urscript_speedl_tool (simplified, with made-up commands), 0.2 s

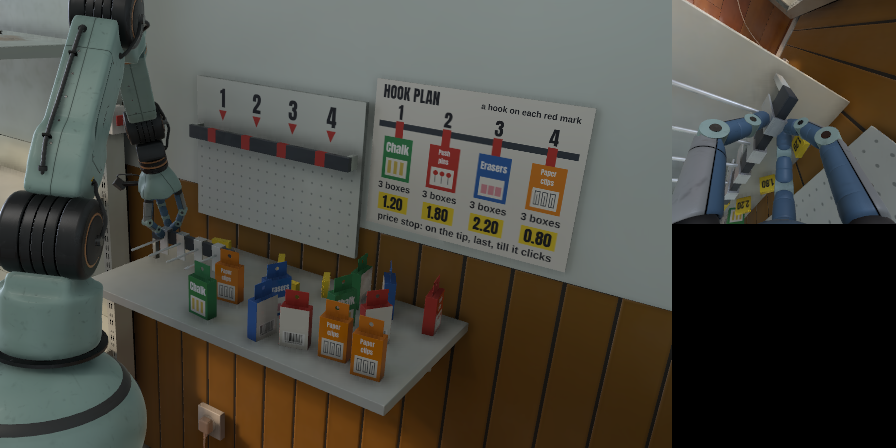R -350 540 1435, 14 97 21, 52 -25 82, 11, tips 0 -27 146, 6 3 146, -6 3 146. Base. Camera 626, 2 34 94, 100 -6 0

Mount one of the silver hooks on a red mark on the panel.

speedl(in_tool([0.000, 0.003, -0.017, 0.00, 0.00, 0.00]), a=5)
rq_move(242)
set_thumb([0.000, 0.000, 0.000])
set_index([0.000, 0.000, 0.000])
set_middle([0.000, 0.000, 0.000])
set_base([0.000, 0.000, 0.00])
